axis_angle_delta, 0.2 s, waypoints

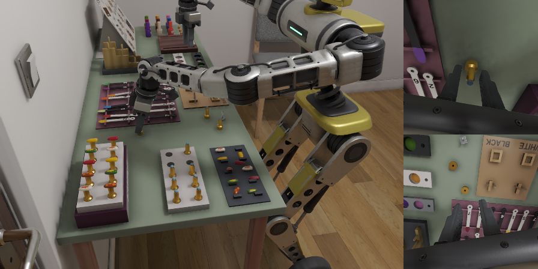R 360 -350 182, 1 0 -100, -26 97 0, 27. L 591 -43 31, 25 -7 -97, 26 97 0, 30. Base. Camera 627 886 636, -21 -79 -57, -97 25 1

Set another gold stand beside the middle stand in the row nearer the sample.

right position: 0.0 0.0 0.0
left position: 0.0 0.0 0.0; gripper: 0.0
base: 0.0 0.0 0.0
